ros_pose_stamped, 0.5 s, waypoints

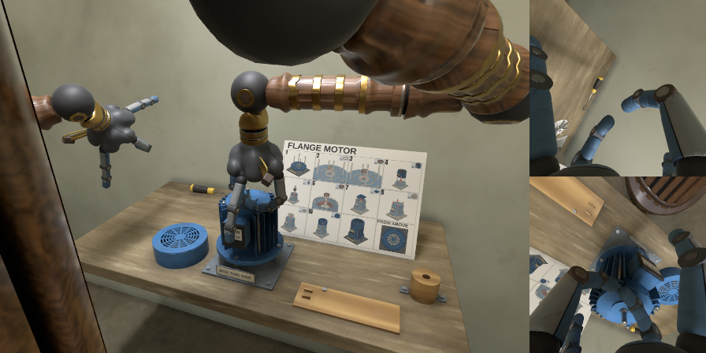R 493 -35 194, 13 4 -99, 15 99 6, 4, tips 0 -11 164, 116 0 176, 4 12 164, -116 0 177. L 581 409 290, 78 26 -57, -6 94 34, 24, tips 0 22 163, 144 0 160, 0 -22 163, -146 0 157. Base. Camera -138 -316 569, 85 35 -39, 37 -93 -2
right_pose: {position: {x: 0.4927, y: -0.0353, z: 0.1937}, orientation: {x: 0.078, y: 0.995, z: 0.024, w: 0.065}}
right_gripper: {position: 0.0038}
right_thumb: {thumb_x: 0.0000, thumb_y: -0.0111, thumb_z: 0.1640}
right_index: {index_x: 0.1162, index_y: 0.0000, index_z: 0.1764}
right_middle: {middle_x: 0.0036, middle_y: 0.0122, middle_z: 0.1642}
right_ring: {ring_x: -0.1158, ring_y: 0.0001, ring_z: 0.1768}
left_pose: {position: {x: 0.5813, y: 0.4093, z: 0.2896}, orientation: {x: 0.047, y: 0.886, z: 0.172, w: 0.429}}
left_gripper: {position: 0.0243}
left_thumb: {thumb_x: 0.0000, thumb_y: 0.0218, thumb_z: 0.1630}
left_index: {index_x: 0.1435, index_y: 0.0000, index_z: 0.1598}
left_middle: {middle_x: -0.0002, middle_y: -0.0221, middle_z: 0.1628}
left_ring: {ring_x: -0.1460, ring_y: -0.0001, ring_z: 0.1574}
base: {forward: 0.0000, left: 0.0000, turn_left: 0.000}

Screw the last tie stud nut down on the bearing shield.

right_pose: {position: {x: 0.4920, y: -0.0347, z: 0.1892}, orientation: {x: 0.080, y: 0.994, z: 0.024, w: 0.064}}
right_gripper: {position: 0.0005}
right_thumb: {thumb_x: 0.0000, thumb_y: 0.0126, thumb_z: 0.1407}
right_index: {index_x: 0.1164, index_y: 0.0000, index_z: 0.1763}
right_middle: {middle_x: 0.0002, middle_y: -0.0232, middle_z: 0.1263}
right_ring: {ring_x: -0.1157, ring_y: 0.0001, ring_z: 0.1768}
left_pose: {position: {x: 0.5814, y: 0.4096, z: 0.2894}, orientation: {x: 0.047, y: 0.886, z: 0.172, w: 0.429}}
left_gripper: {position: 0.0246}
left_thumb: {thumb_x: 0.0000, thumb_y: 0.0218, thumb_z: 0.1631}
left_index: {index_x: 0.1464, index_y: 0.0000, index_z: 0.1570}
left_middle: {middle_x: -0.0006, middle_y: -0.0224, middle_z: 0.1628}
left_ring: {ring_x: -0.1461, ring_y: -0.0001, ring_z: 0.1574}
